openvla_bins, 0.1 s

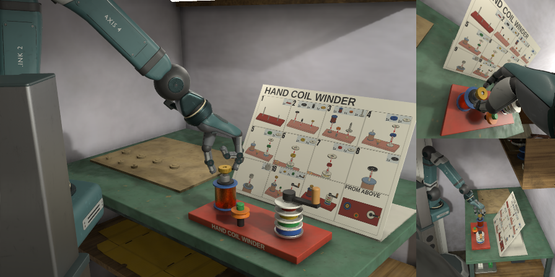R 37 64 1069, 4 96 29, 96 -12 26, 24, tips 15 20 124, 15 74 125, 6 43 74. Base. Camera 495, -4 -96 -29

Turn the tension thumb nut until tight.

131 127 129 128 128 128 56 128 130 128 128 127 128 128 128 128 128 128 128
